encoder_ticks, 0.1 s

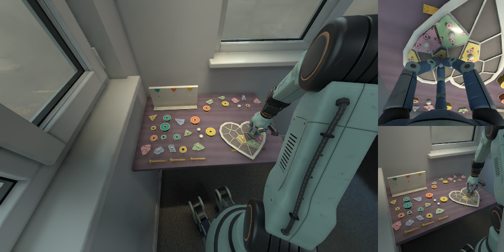R joints 43 20 114 13 38 -108, 304 -300 45, 1 0 -100, 57 82 0, 7, tips 0 -11 146, 9 5 146, -11 7 146. Torso joints 150. Base. Camera 53 184 632, 57 -21 -79, -35 -94 0
2537,2276,3346,2194,2478,821,7,0,-11,146,9,5,146,-11,7,146,150,0,0,2048

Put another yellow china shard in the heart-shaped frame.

2538,2277,3348,2196,2474,825,0,0,-4,143,1,2,141,-2,1,141,150,0,0,2048
